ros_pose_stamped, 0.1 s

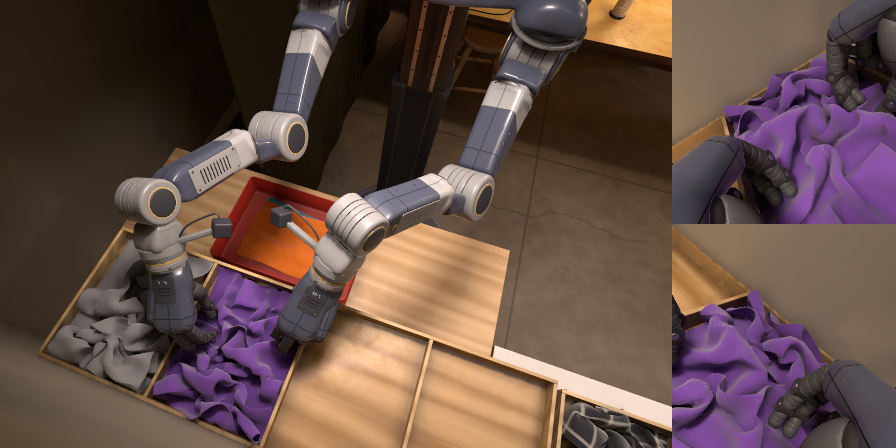R 738 -184 401, -1 20 -98, 95 30 5, 19, tips 15 30 124, 23 64 125, 6 64 126, -10 40 66, -21 39 60. L 684 -53 399, 1 -21 -98, -99 10 -4, 33, tips 15 -23 124, 24 -70 126, 6 -71 125, -10 -41 66, -22 -39 60. Base. Camera 821 83 1092, -43 -17 -89, -34 94 -1
right_pose: {position: {x: 0.7384, y: -0.1838, z: 0.4013}, orientation: {x: -0.587, y: -0.803, z: -0.077, w: 0.061}}
right_gripper: {position: 0.0186}
right_thumb: {thumb_x: 0.0153, thumb_y: 0.0303, thumb_z: 0.1243}
right_index: {index_x: 0.0235, index_y: 0.0637, index_z: 0.1253}
right_middle: {middle_x: 0.0064, middle_y: 0.0641, middle_z: 0.1256}
right_ring: {ring_x: -0.0097, ring_y: 0.0401, ring_z: 0.0665}
right_little: {little_x: -0.0214, little_y: 0.0389, little_z: 0.0600}
left_pose: {position: {x: 0.6841, y: -0.0526, z: 0.3987}, orientation: {x: 0.665, y: -0.739, z: 0.083, w: 0.066}}
left_gripper: {position: 0.0325}
left_thumb: {thumb_x: 0.0148, thumb_y: -0.0232, thumb_z: 0.1242}
left_index: {index_x: 0.0237, index_y: -0.0703, index_z: 0.1256}
left_middle: {middle_x: 0.0062, middle_y: -0.0712, middle_z: 0.1253}
left_ring: {ring_x: -0.0098, ring_y: -0.0407, ring_z: 0.0657}
left_little: {little_x: -0.0216, little_y: -0.0387, little_z: 0.0597}
base: {forward: 0.0000, left: 0.0000, turn_left: 0.000}

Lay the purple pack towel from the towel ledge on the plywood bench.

right_pose: {position: {x: 0.7385, y: -0.1838, z: 0.4012}, orientation: {x: -0.587, y: -0.803, z: -0.077, w: 0.061}}
right_gripper: {position: 0.0086}
right_thumb: {thumb_x: 0.0153, thumb_y: 0.0353, thumb_z: 0.1243}
right_index: {index_x: 0.0235, index_y: 0.0587, index_z: 0.1253}
right_middle: {middle_x: 0.0064, middle_y: 0.0582, middle_z: 0.1256}
right_ring: {ring_x: -0.0097, ring_y: 0.0401, ring_z: 0.0666}
right_little: {little_x: -0.0213, little_y: 0.0390, little_z: 0.0601}
left_pose: {position: {x: 0.6840, y: -0.0526, z: 0.3989}, orientation: {x: 0.665, y: -0.739, z: 0.083, w: 0.066}}
left_gripper: {position: 0.0224}
left_thumb: {thumb_x: 0.0148, thumb_y: -0.0282, thumb_z: 0.1242}
left_index: {index_x: 0.0237, index_y: -0.0640, index_z: 0.1256}
left_middle: {middle_x: 0.0062, middle_y: -0.0659, middle_z: 0.1253}
